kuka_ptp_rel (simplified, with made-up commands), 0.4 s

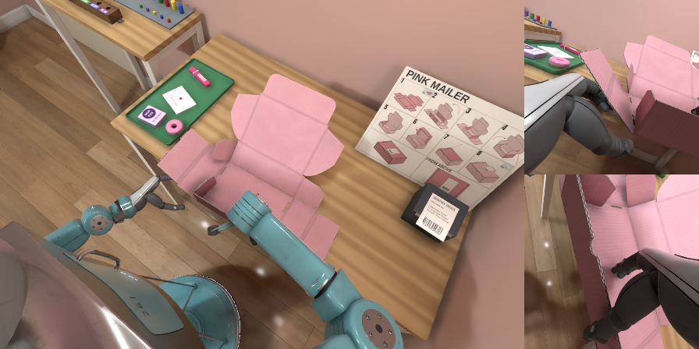R joints 66 29 -83 111 43 -82 43, 413 -73 834, -17 -28 -95, 77 56 -30, 96, tips 16 -8 123, 21 105 125, 4 106 125. L joints -29 12 -5 120 48 -12 27, 369 153 823, 49 -76 -42, -86 -51 -9, 62, tips 15 -8 124, 21 -85 126, 4 -85 125. Torso joints 303. Base. Camera 240 -197 1553, 38 24 -89, 57 -82 2

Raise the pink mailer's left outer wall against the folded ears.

R: PTP_REL {A1 -0.01, A2 0.05, A3 0.00, A4 0.03, A5 0.00, A6 0.03, A7 -0.01}
L: PTP_REL {A1 1.57, A2 2.13, A3 -0.24, A4 1.51, A5 -4.14, A6 -2.00, A7 -3.44}
L: GRIP(62.1)
